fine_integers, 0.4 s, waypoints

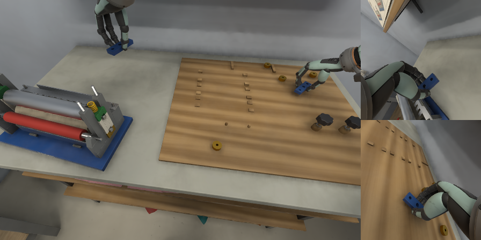R 668 -417 37, 0 0 -100, 78 63 0, 17, tips 13 25 104, 18 54 105, 3 55 105. L 630 147 202, -1 0 -100, -50 -87 0, 17, tips 11 -23 105, 19 -52 104, 3 -53 105. Base. Head 0 34. Camera 234 -2 401, 62 0 -78, 0 -100 0
66831,-41677,3658,13564,28296,26,1661,1275,2536,10420,1796,5437,10529,346,5475,10509,62985,14722,20240,-30332,8124,97,1657,1081,-2326,10461,1862,-5210,10445,285,-5277,10536,0,0,0,2,6008

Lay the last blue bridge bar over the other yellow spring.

59875,-29047,10257,11531,29195,-41,208,1452,4434,9686,1734,4068,10124,366,4714,10231,62978,14738,20274,-30331,8128,90,201,1290,-4424,9762,1773,-4203,10062,340,-4458,10213,0,4,1,5,6005
